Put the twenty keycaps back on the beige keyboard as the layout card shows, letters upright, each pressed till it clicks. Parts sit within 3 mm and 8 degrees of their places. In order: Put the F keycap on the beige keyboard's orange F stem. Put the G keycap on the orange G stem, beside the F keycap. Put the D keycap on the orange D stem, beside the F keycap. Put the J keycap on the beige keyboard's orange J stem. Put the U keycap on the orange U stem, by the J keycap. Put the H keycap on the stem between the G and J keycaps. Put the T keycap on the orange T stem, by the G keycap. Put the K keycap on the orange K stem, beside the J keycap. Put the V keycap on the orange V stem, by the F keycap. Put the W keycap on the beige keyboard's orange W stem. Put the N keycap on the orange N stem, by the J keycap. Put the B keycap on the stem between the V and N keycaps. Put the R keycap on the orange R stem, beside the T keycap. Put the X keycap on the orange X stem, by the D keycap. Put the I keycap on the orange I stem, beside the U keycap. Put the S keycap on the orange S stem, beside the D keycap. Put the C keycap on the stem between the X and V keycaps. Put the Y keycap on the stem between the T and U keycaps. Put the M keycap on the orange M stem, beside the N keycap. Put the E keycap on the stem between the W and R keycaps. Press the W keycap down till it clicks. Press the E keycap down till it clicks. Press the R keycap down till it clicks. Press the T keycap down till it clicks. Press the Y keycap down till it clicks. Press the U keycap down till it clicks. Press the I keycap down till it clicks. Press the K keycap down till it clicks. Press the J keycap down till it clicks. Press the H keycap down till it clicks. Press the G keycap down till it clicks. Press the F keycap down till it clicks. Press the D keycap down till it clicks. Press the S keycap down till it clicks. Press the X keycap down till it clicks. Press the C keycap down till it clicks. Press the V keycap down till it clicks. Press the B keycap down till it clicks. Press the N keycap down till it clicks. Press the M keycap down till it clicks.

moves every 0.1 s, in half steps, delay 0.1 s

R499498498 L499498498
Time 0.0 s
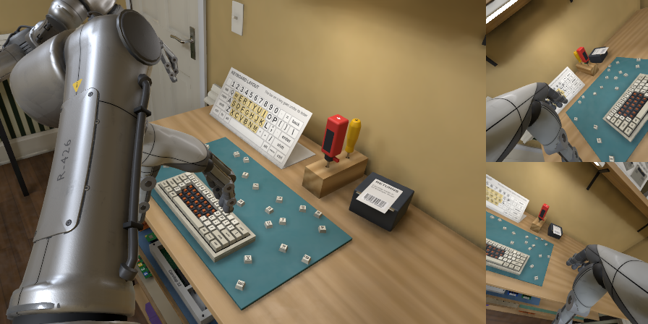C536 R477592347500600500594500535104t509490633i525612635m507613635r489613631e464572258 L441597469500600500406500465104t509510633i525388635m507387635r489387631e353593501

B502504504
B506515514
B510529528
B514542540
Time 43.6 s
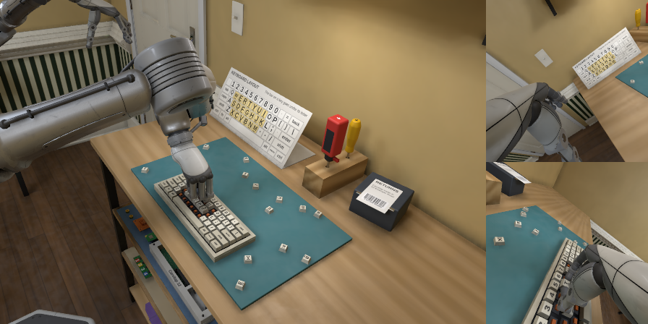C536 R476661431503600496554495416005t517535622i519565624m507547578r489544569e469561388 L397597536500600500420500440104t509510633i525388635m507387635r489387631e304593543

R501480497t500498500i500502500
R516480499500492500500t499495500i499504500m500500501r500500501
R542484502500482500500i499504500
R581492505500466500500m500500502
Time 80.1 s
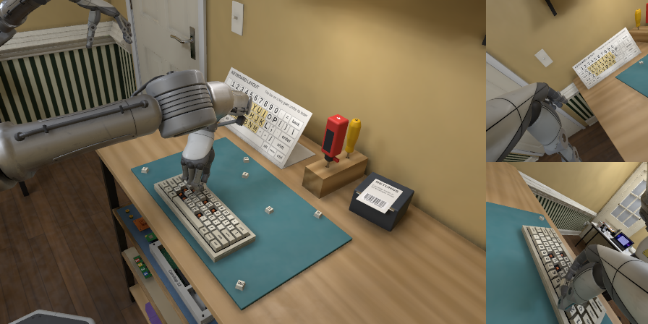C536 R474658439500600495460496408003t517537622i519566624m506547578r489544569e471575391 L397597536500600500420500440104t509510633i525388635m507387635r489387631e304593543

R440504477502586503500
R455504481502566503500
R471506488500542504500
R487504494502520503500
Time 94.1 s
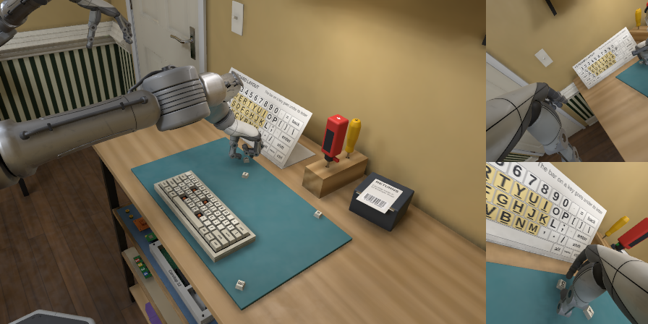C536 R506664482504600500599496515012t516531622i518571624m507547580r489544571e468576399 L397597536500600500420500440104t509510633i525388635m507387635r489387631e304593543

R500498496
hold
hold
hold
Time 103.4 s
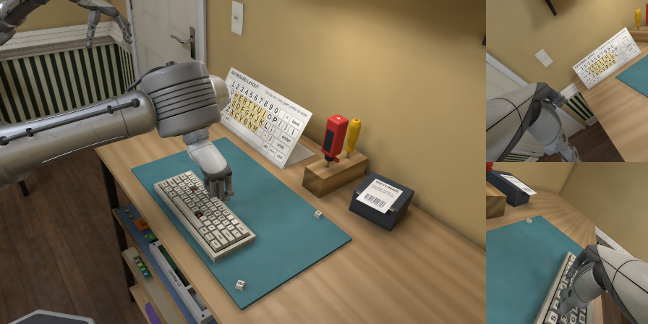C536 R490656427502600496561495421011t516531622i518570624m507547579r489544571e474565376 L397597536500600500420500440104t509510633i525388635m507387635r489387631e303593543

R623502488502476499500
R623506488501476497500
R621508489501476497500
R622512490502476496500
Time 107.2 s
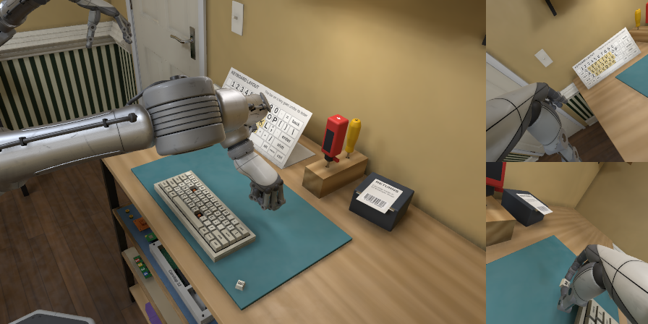C536 R513657419505600497573494432004t517536622i519565624m507547578r489544569e477566365 L397597536500600500420500440104t509510633i525388635m507387635r489387631e304593543

R372498485498526504500
R370502486498524504500
R377506486499522503500
R405512490499518503500
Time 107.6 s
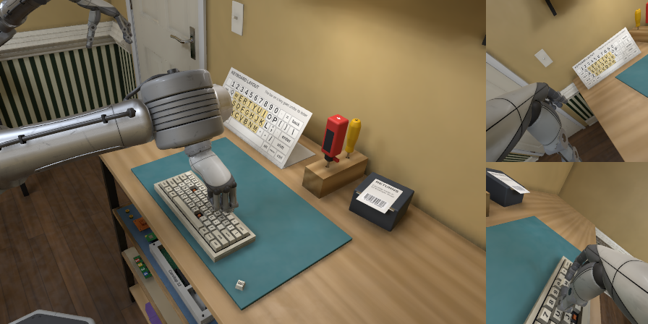C536 R487657416504600496560494420004t517536622i519565624m507547578r489544569e476564366 L397597536500600500420500440104t509510633i525388635m507387635r489387631e304593543

R440514491498512504500e499510524
R472510494498506504500
R491502497
hold
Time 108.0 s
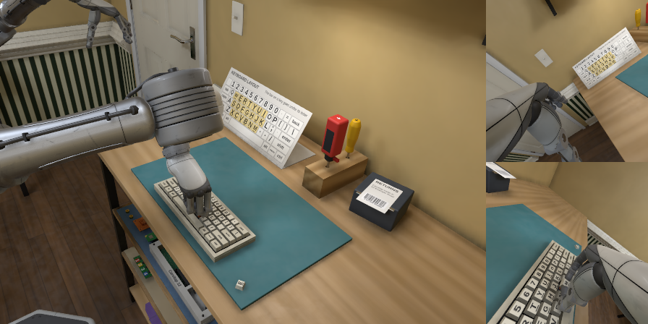C536 R476659415503600495554494416004t517536622i519565624m507547578r489544569e476565370 L397597536500600500420500440104t509510633i525388635m507387635r489387631e304593543

hold
R501502497500488500500
R501506497502476499500
Rt500499500i500501500
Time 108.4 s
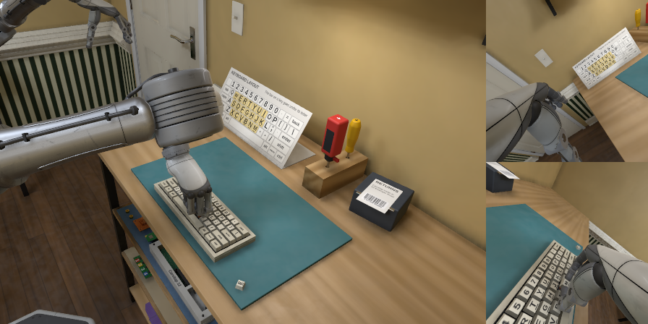C536 R476660415503600495559494419004t517536622i519565624m507547578r489544569e476565370 L397597536500600500420500440104t509510633i525388635m507387635r489387631e304593543

hold
R499490498500502500500t500498500i500502500
R500482496
R507482481500496500500t499496500i499504500m500500501r500500501
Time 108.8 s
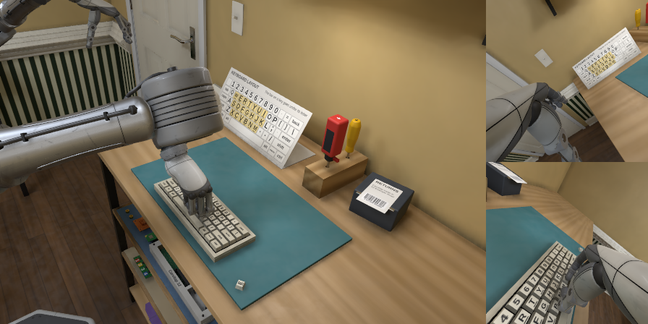C536 R476659415503600496562495422006t517535622i519567624m507547578r489544569e476564369 L397597536500600500420500440104t509510633i525388635m507387635r489387631e304593543

R519486459500490500500i499504500
R538494423500480500500m500500502r500500502
R555502393500472500500
R563508376500468500500
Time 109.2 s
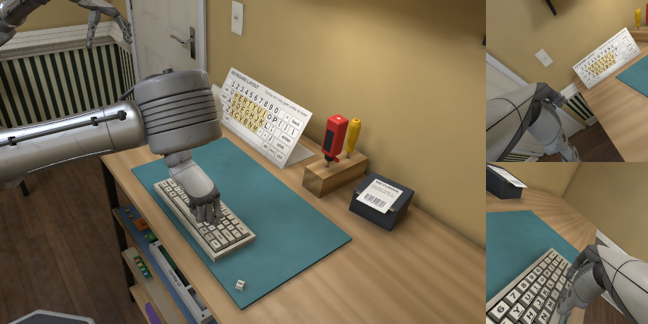C536 R482657404504600496570495429011t516531622i518571624m507547580r489543571e476561358 L397597536500600500420500440104t509510633i525388635m507387635r489387631e304593543

R565510375500466500500e476488356
R563506376500466500500e463490357
R560504383502468499500e453498364
R545522411501476497500
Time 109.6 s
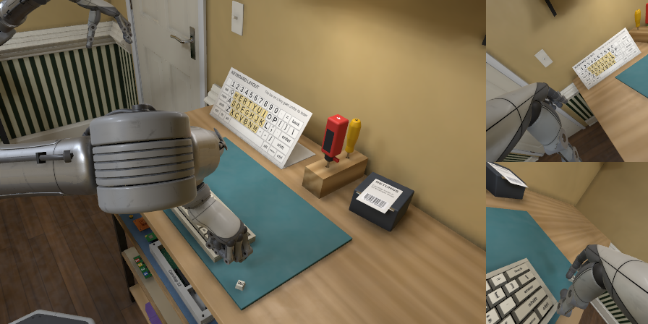C536 R496659378504600497585496448012t516531622i518571624m507547580r489544571e471559327 L397597536500600500420500440104t509510633i525388635m507387635r489387631e303593543

R528538444499486498500
R513528475499494498500
R505510492
hold
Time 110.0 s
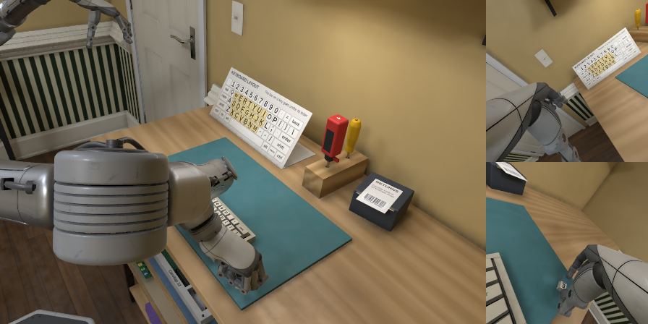C536 R502665368504600498590495457012t516531622i518571624m507547580r489544571e466561313 L397597536500600500420500440104t509510633i525388635m507387635r489387631e304593543

hold
hold
hold
R498510501t501504500i501496500
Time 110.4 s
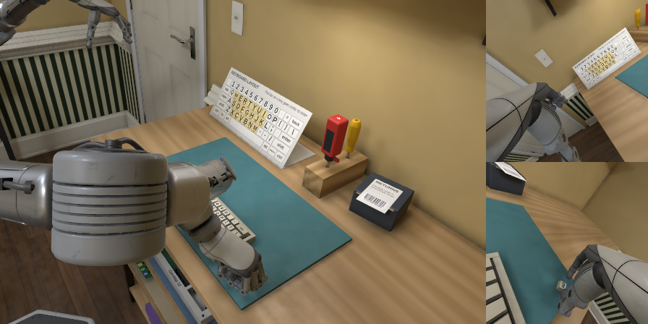C536 R501665368505600498590495457012t516531622i518571624m507547580r489544571e466561313 L397597536500600500420500440104t509510633i525388635m507387635r489387631e304593543

R498520501t501505500i501494500
Rt501505500
R499504498t501505500i500494500
Rt501505500i501495500
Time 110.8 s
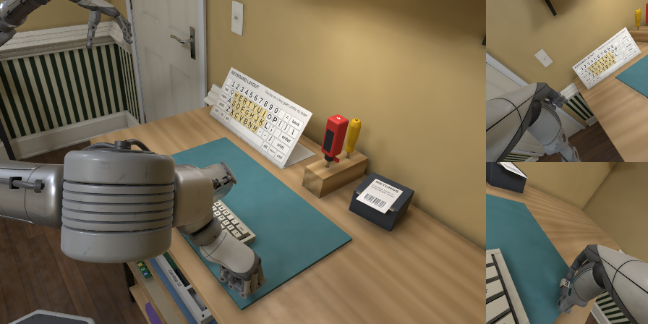C536 R502667368505600498590495457004t517536622i519566624m507547580r489544571e467562314 L397597536500600500420500440104t509510633i525388635m507387635r489387631e304593543

R497500499t500501499i500499499
Rm499500499r500500499
R497498499
R499484498t500501500m500500498r500500498
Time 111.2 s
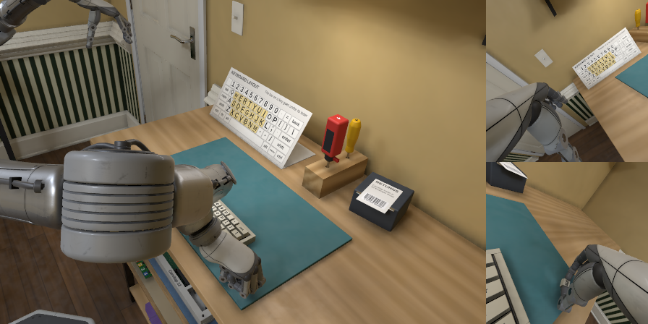C536 R502668368505600498590495457004t517536622i519565624m507547580r489544571e467562315 L397597536500600500420500440104t509510633i525388635m507387635r489387631e304593543

R498468501500502500500
R491456513500512500500
R484454531500526500500
R473470562498552501500
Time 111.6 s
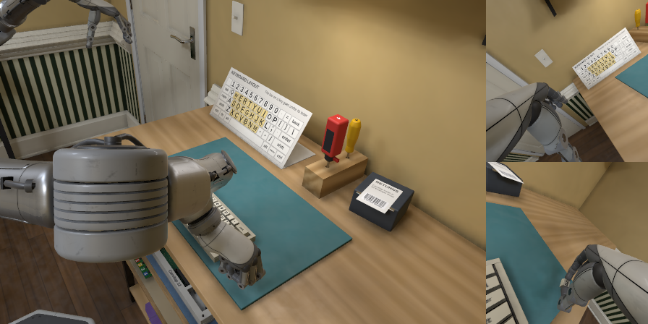C536 R501661370505600498587495451004t517536622i519565624m507547578r489544569e466560314 L397597536500600500420500440104t509510633i525388635m507387635r489387631e304593543

R463488590498574501500e553506645
R457498604498584501500e548518659
R456496605498586501500e534526645
R453494601500586500500
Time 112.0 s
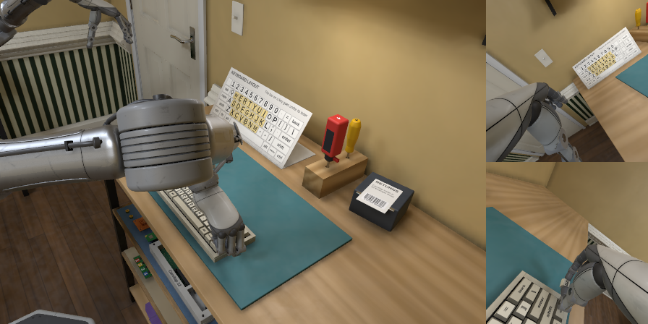C536 R493658388503600496550495414004t517536622i519565624m507547578r489544569e474561338 L397597536500600500420500440104t509510633i525388635m507387635r489387631e304593543

R454492599501588502500
R455492600501588502500
R456496602501586502500
R456500602501586502500
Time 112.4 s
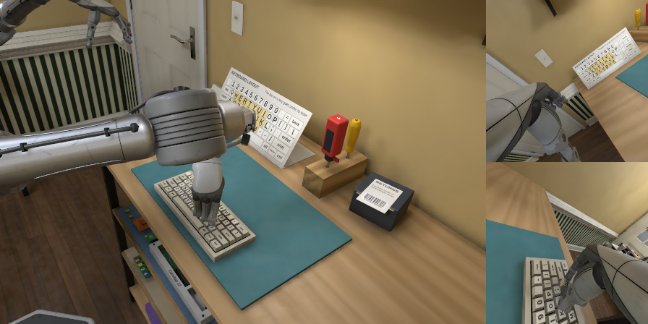C536 R484656410500600495489495401004t517536622i519565624m507547578r489544569e477569362 L397597536500600500420500440104t509510633i525388635m507387635r489387631e304593543

R455504600501586502500e495546570
R454506599503586501500
R458506594502584499500
R469510570503564501500
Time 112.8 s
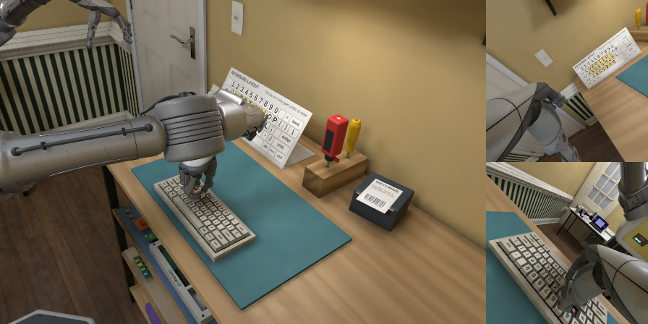C536 R474657431497600495433494426004t517536622i519565624m507547578r489544569e477578377 L397597536500600500420500440104t509510633i525388635m507387635r489387631e304593543

R480512544503540501500
R489508519503520501500
R496502505503508501500
hold
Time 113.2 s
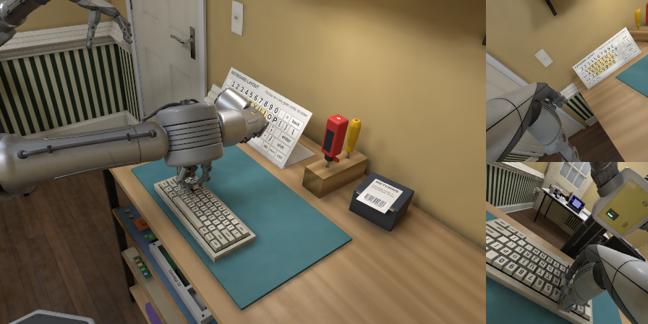C536 R470659440495600496416494446004t517536622i519565624m507547578r489544569e476583381 L397597536500600500420500440104t509510633i525388635m507387635r489387631e303593543

hold
hold
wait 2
R500500496
hold
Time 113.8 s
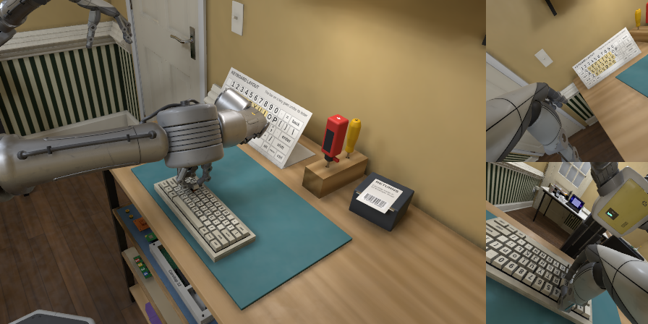C536 R471659440495600497416495447004t517536622i519565624m507547578r489544569e476583381 L397597536500600500420500440104t509510633i525388635m507387635r489387631e303593543

hold
hold
R497500495500498500500
R495504496t500501500i500499500
R495504496500498500500t500499500i500501500
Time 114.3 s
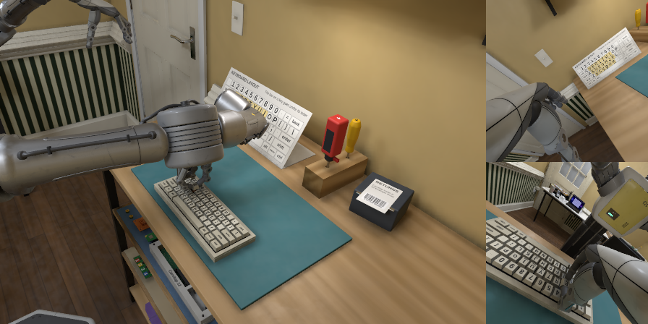C536 R470660439495600497416495446004t517536622i519565624m507547578r489544569e476584380 L397597536500600500420500440104t509510633i525388635m507387635r489387631e303593543

R498498497
R501488497t500498500i500502500
R499482498t500498500
R498484501498506504500t499495500i499504500m500500501r500500501
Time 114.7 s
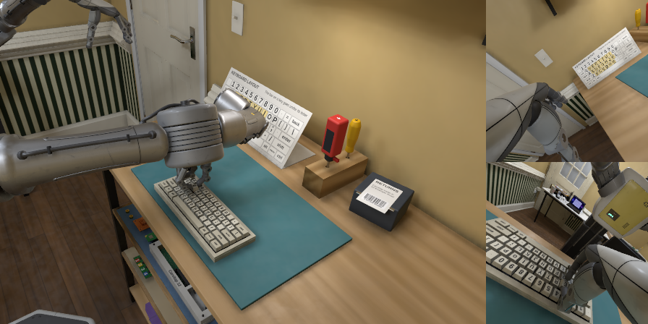C536 R470659439495600497416494445006t517535622i519567624m507547578r489544569e476583380 L397597536500600500420500440104t509510633i525388635m507387635r489387631e303593543

R498488508494512509500
R496490517493520512500m500500502r500500502
R495490522494528513500t500499500i500501500
R495492518494524513500
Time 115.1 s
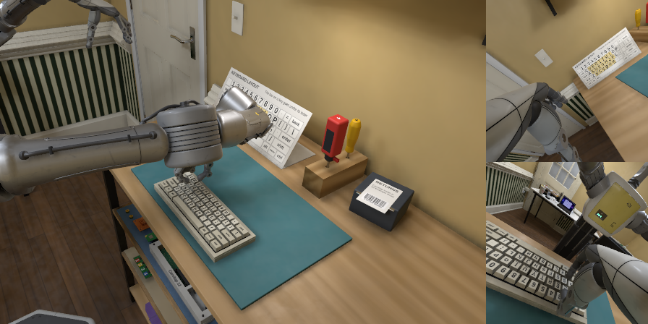C536 R469656442488599494411487455012t516531622i518570624m507547580r489543571e476585382 L397597536500600500420500440104t509510633i525388635m507387635r489387631e303593543

R498496508496516512500
R499498503
R499500498499502503500
hold
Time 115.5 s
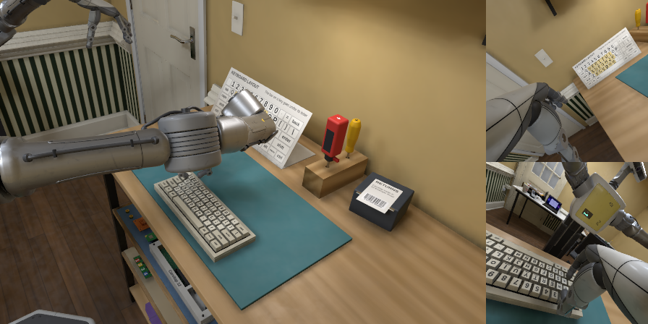C536 R469655445481598493409479465012t516531622i518571624m507547580r489544571e475589384 L397597536500600500420500440104t509510633i525388635m507387635r489387631e303593543

R498498497
hold
hold
Rt500503500i500504501m500500501
Rt502515503i498525506m499500515r500499507
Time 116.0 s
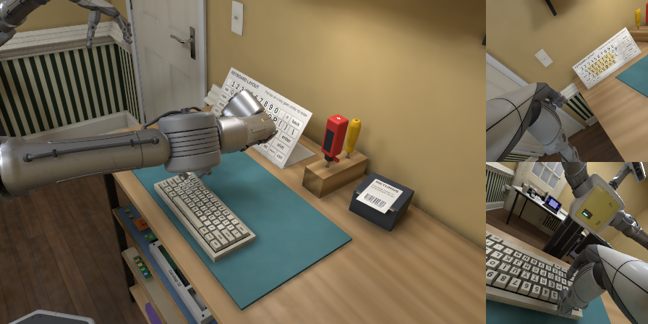C536 R469655445480598493409479465012t516531622i518571624m507547580r489544571e475589384 L397597536500600500420500440104t509510633i525388635m507387635r489387631e303593543

Rt507544499i501553501m497532549r498509536
Rt511559488i507568486m497588547r494554557
Rt511555477i510552480m499609515r492601533
Ri510529481m501581484r493601495
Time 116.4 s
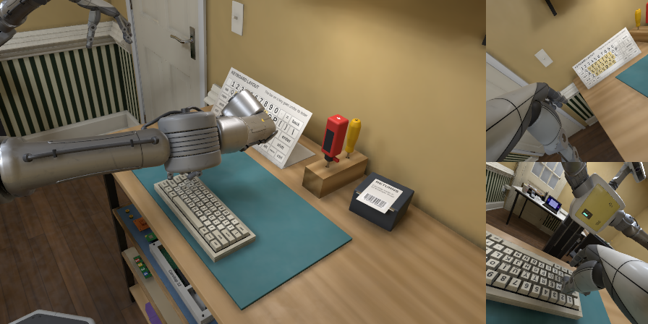C536 R469655445480598493409479465016t523569624i519624626m504580631r487554611e475589384 L397597536500600500420500440104t509510633i525388635m507387635r489387631e303593543

Rt504515487i506512490r498560475
Ri501501500m500507494
Rt499495501i493476520m499479513r501495504
Rt497479499i489440532m499427517r503446523
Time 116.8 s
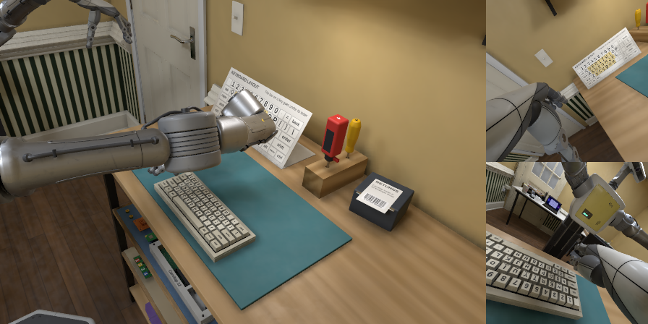C536 R469655445480598493409479465038t530602603i528653607m505660616r481655607e475589384 L397597536500600500420500440104t509510633i525388635m507387635r489387631e303593543

Rt494460491i492415523m501396482r506401502
Rt494455485i497430508m503417453r507404459
Rt497470484i502454497m502462454r506446447
Rt499487488m501493479
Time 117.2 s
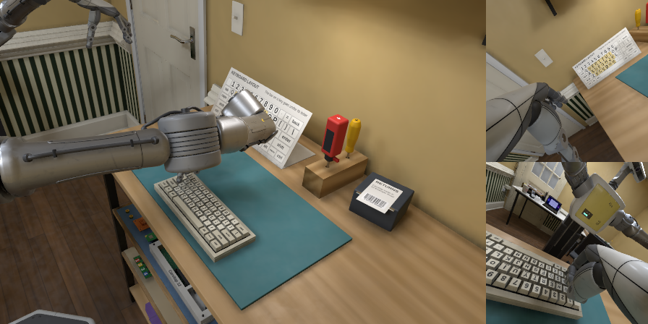C536 R469655445480598493409479465000t524564600i517575639m505554606r487556610e475589384 L397597536500600500420500440104t509510633i525388635m507387635r489387631e303593543

Rt500495495i500492498m500498492
Rt500497497i500495498m500500495r500500494
R499502498t500497498i500498499r500501495
R499506498500502500500i500498500
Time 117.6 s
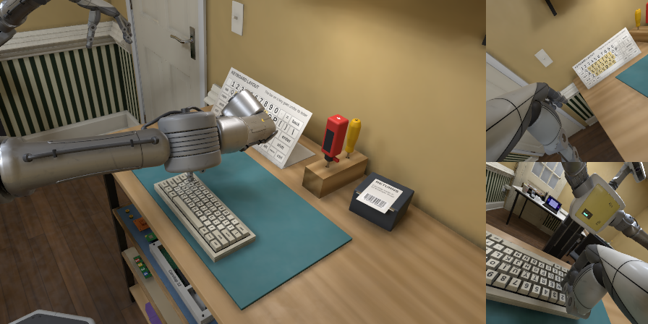C536 R469655445480598493409479465000t523550588i518553635m506547582r489543575e475589384 L397597536500600500420500440104t509510633i525388635m507387635r489387631e303593543

R498510497i500499500
R498512497i500500501
R498518497
R501528497
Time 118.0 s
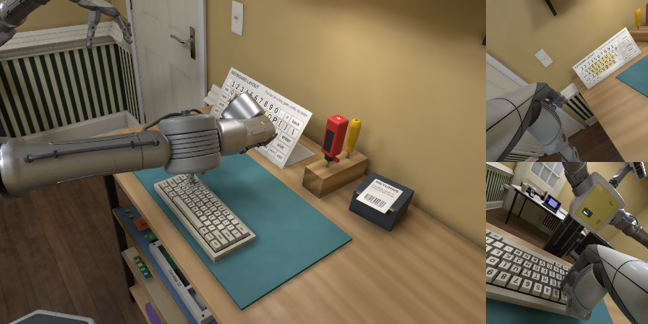C536 R469658445480598493408479466000t522548587i519551634m506547581r489544572e475590384 L397597536500600500420500440104t509510633i525388635m507387635r489387631e303593543

R500520496
R500494496
R507484488
R517486475
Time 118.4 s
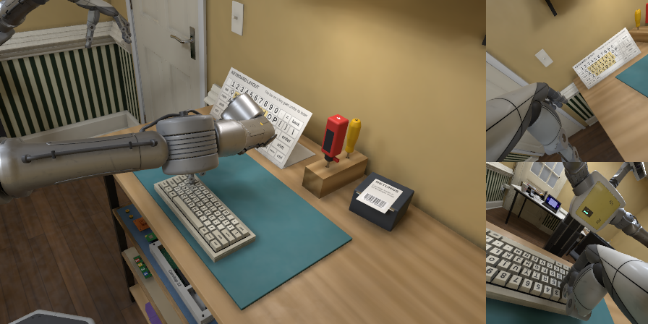C536 R468658445480598492408479466000t522547587i519550634m506547581r489544572e475591385 L396597536500600500420500440104t509510633i525388635m507387635r489387631e304593543

R517498470
R506508480
R500518493
R499530498
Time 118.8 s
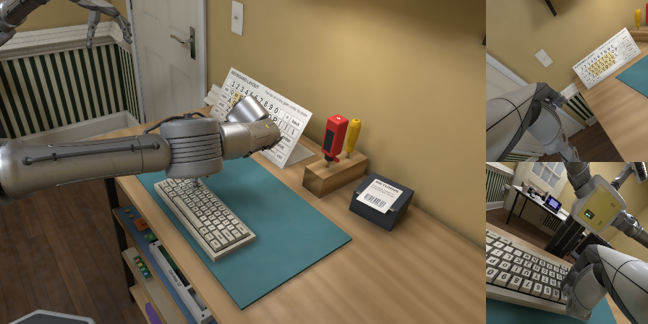C536 R471657441480598493408479466000t522547587i519551634m506547581r489544572e476590381 L397597536500600500420500440104t509510633i525388635m507387635r489387631e303593543

R500520500
R500494500
R506484491e501482497
R515488476e505484485
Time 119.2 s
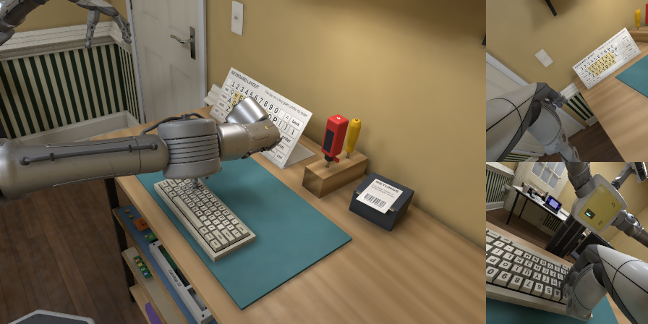C536 R471658441480598492408479466000t522547587i519551634m506547581r489544572e476591382 L397597536500600500420500440104t509510633i525388635m507387635r489387631e304593543

R515498471e506498484
R506508480
R502518492
R500530500
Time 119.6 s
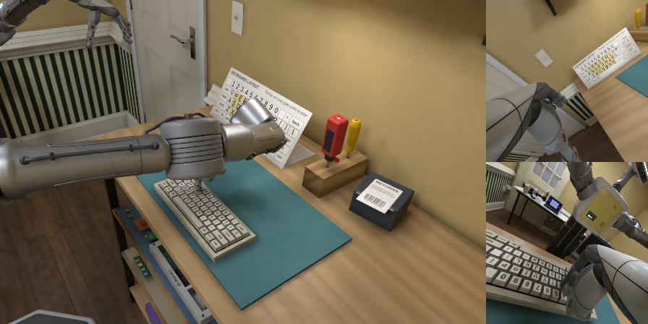C536 R474657437480598493408479466000t522547587i519551634m506547581r489544572e477589378 L397597536500600500420500440104t509510633i525388635m507387635r489387631e303593543

R500520500
R499494498
R505484490
R515488476
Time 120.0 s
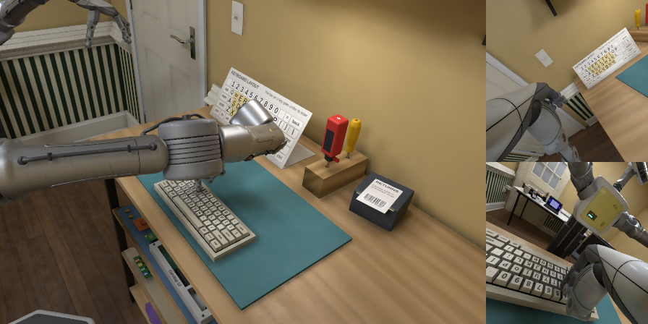C536 R474658437480598492408479466000t522547587i519551634m506547581r489544572e477589379 L397597536500600500420500440104t509510633i525388635m507387635r489387631e304593543

R515498471502500499500
R507508481
R500518493
R499530498
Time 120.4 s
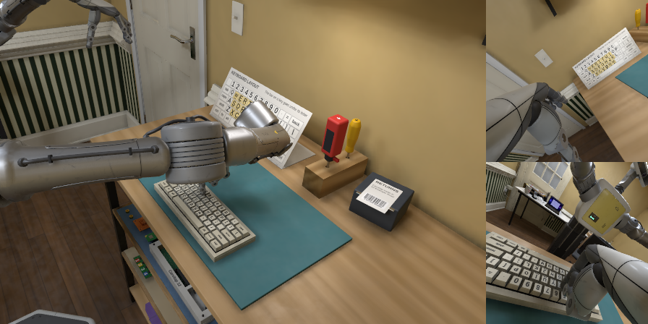C536 R477657433481598493408479466000t522547587i519551634m506547581r489544572e478588375 L397597536500600500420500440104t509510633i525388635m507387635r489387631e303593543

R500520500
R501494497
R508484490
R515488476
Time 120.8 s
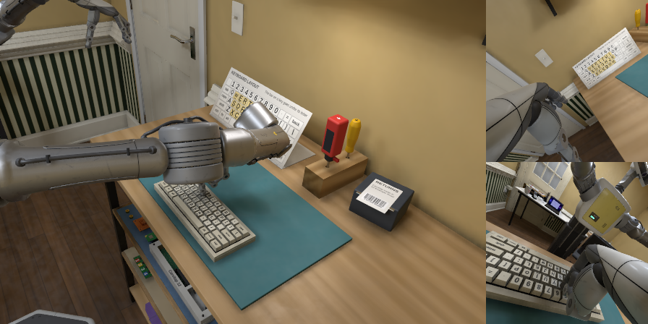C536 R477658433481598493408479466000t522547587i519551634m506547581r489544572e478589376 L397597536500600500420500440104t509510633i525388635m507387635r489387631e304593543

R512500471
R507508481
R501518494
R500528500
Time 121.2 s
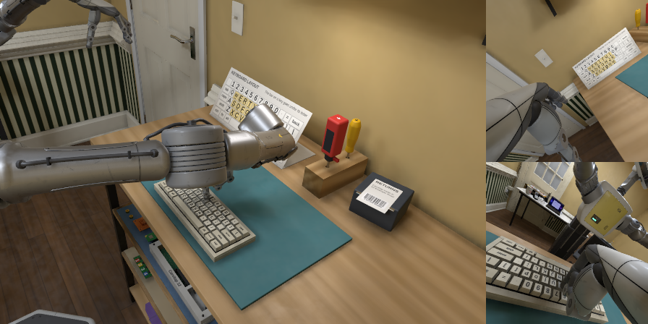C536 R480657429481598493408479466000t522547587i519551634m506547581r489544572e478588372 L397597536500600500420500440104t509510633i525388635m507387635r489387631e303593543

R499520498
R499494498
R506484491
R515488476
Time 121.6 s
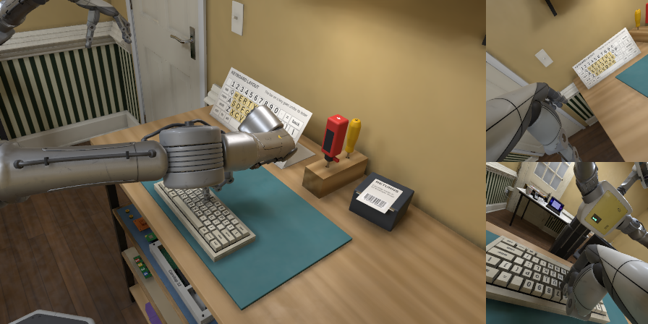C536 R480658429481598492408479466000t522547587i519550634m506547581r489544572e478589373 L397597536500600500420500440104t509510633i525388635m507387635r489387631e304593543

R515498471
R505508482
R501518494
R499530498
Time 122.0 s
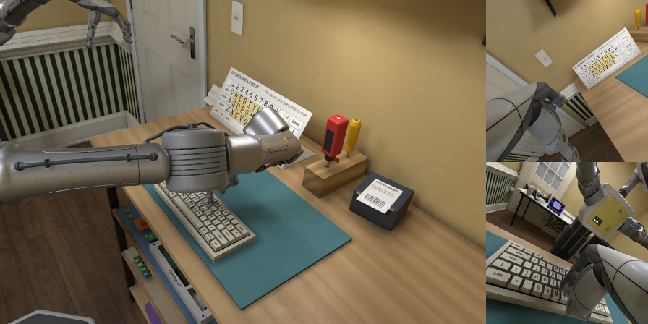C536 R483657425481598493408479466000t522547587i519551634m506547581r489544572e479588370 L397597536500600500420500440104t509510633i525388635m507387635r489387631e303593543

R499520498
R501496497
R508484490
R515488476e501488487
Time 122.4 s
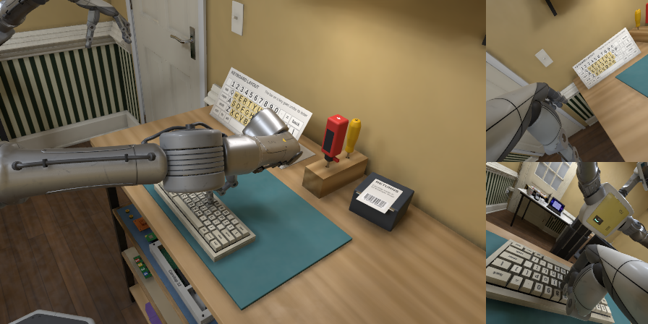C536 R482658425481598493408479466000t522547587i519551634m506547581r489544572e479589370 L397597536500600500420500440104t509510633i525388635m507387635r489387631e304593543

R515498471e501492490
R505508482e500506500
R498518494
R499528498
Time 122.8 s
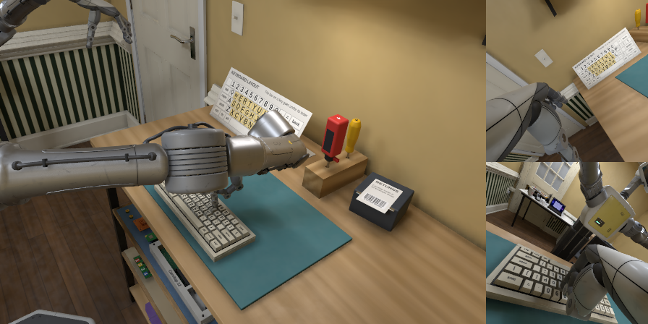C536 R486657421481598493408480466000t522547587i519551634m506547581r489544572e479587368 L397597536500600500420500440104t509510633i525388635m507387635r489387631e303593543

R500520500
R500494500
R500484500
R499484498
